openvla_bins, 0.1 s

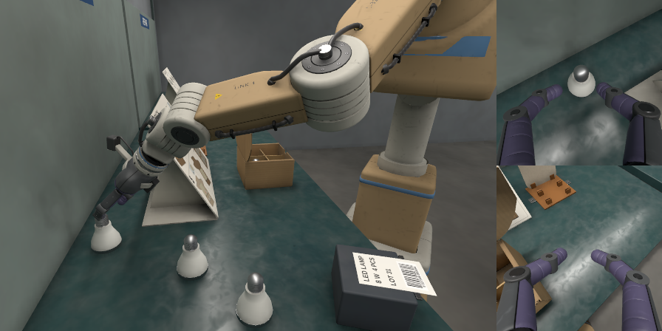R 104 -189 1088, -67 42 61, 52 -32 79, 30, tips 0 -24 146, 0 23 147. L -280 85 584, -65 59 47, 30 -37 88, 42, tips 0 30 146, 0 -29 146. Base. Camera 422, 2 -92 -39

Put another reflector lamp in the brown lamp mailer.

128 128 128 128 128 128 59 128 128 128 128 128 128 123 131 132 128 128 128 88 128 128 128 128 128 128 128 128 128
